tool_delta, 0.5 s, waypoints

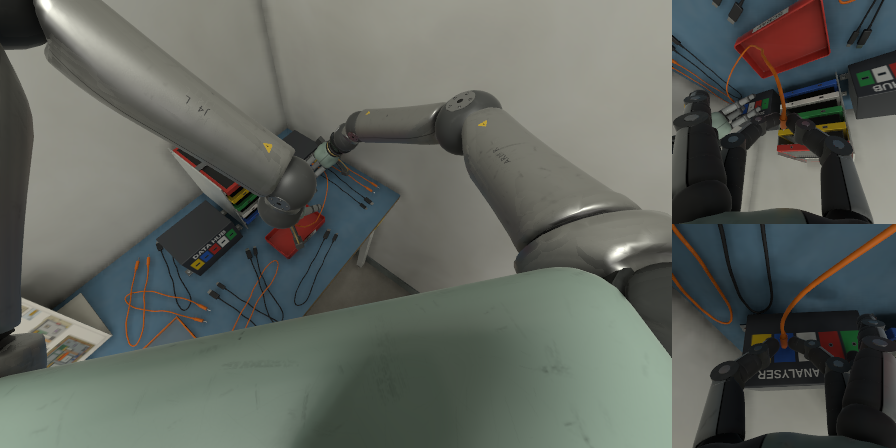R -72 683 626, -45 83 33, -58 1 -81, 9, tips 0 -14 144, 23 84 143, 0 12 146, -23 82 143. L -132 534 338, -18 84 51, -94 1 -35, 3, tips 0 11 145, 23 -86 142, 0 -10 147, -23 -86 142. Base. Camera 755, 0 88 48, 100 0 0

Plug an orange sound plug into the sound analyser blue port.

R524499481500498499491t500506500i500518487m500492500r500521486 L500499500500500500497t500485493i500500500m500523488r500500500 B500500500
